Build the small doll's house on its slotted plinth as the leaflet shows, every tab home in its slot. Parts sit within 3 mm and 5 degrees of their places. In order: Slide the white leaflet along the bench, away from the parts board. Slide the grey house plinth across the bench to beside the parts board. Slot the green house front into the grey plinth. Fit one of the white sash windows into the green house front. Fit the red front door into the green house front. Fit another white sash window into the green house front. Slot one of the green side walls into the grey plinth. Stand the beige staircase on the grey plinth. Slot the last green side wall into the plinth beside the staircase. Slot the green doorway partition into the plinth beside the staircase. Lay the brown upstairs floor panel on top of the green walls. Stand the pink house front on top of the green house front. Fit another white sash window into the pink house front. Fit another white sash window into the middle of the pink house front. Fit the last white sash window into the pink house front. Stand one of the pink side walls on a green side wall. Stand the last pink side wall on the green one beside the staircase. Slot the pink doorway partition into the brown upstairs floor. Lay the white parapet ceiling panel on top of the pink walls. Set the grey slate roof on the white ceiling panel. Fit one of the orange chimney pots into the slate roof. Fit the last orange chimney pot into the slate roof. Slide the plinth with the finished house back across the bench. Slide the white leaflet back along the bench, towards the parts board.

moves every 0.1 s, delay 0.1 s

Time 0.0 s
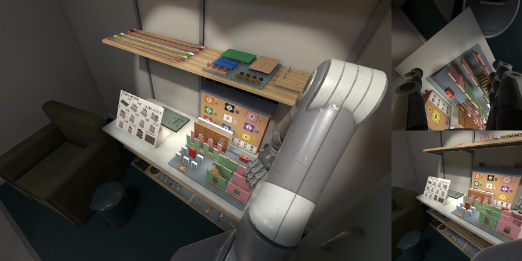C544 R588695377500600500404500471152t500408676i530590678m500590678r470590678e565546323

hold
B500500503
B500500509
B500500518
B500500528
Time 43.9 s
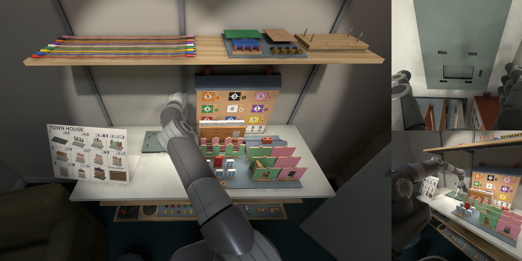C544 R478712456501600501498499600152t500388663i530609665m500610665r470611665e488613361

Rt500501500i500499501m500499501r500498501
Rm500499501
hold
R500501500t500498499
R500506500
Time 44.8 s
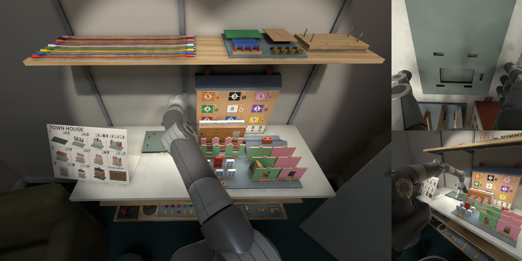C544 R478717456500600501498499600152t500389663i530608666m500609666r470609666e489617362

hold
hold
Rt500503503i500496503m500496503r500496503
Rt500511508i500489508m500488508r500488508
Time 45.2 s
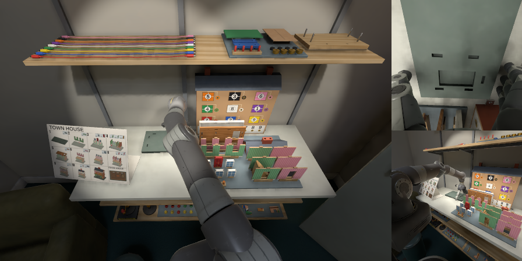C544 R478719456499600501498499600152t500389663i530608666m500609666r470609666e490619362

Rt500512508i500489508m500488508r500488508
Rt500513509i500489508m500489508r500488508
Rt500502501i500501499m500502499r500501499
Rt500509504i500498500m500499500r500498500
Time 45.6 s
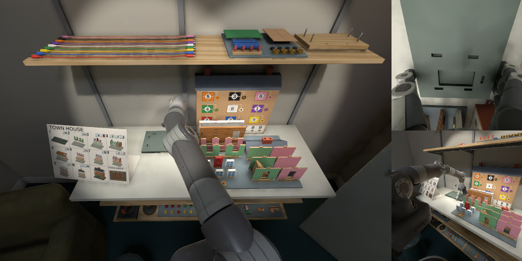C544 R478718456499600501498499600152t500397670i530599673m500599673r470599673e490619362

Rt500518508i500493502m500494502r500494502
Rt500522509i500489504m500489504r500489504
Rt500522509i500487506m500487505r500487506
Rt500522509i500486506r500487506
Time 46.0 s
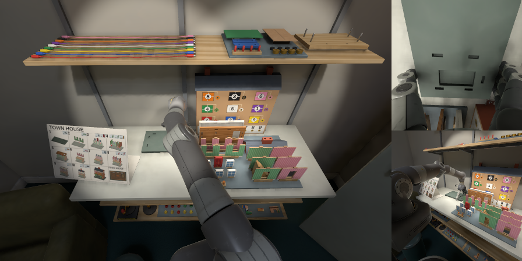C544 R478718456499600501498499600152t500400671i530600672m500600672r470600672e490619363

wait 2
Ri500487505
R501501499
R505501497
R509501494
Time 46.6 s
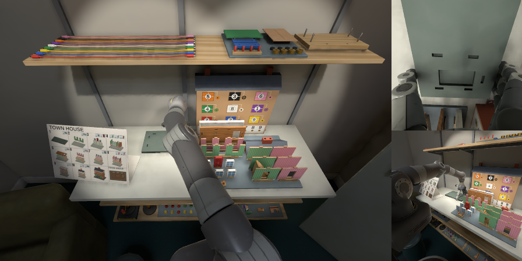C544 R479718456499600501498499600152t500400671i530599673m500599672r470599673e490618362

R512501492
R510501493500501500500
R506501496
hold
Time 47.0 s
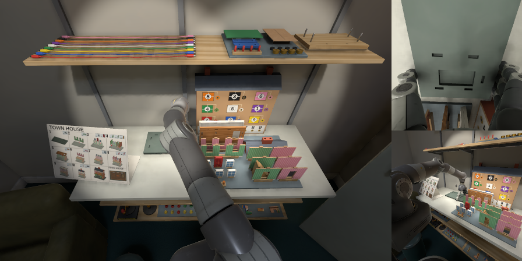C544 R482718453499600501499499600152t500400671i530599673m500599672r470599673e488614361

hold
hold
R501501489
R501501477t500521508m500488505
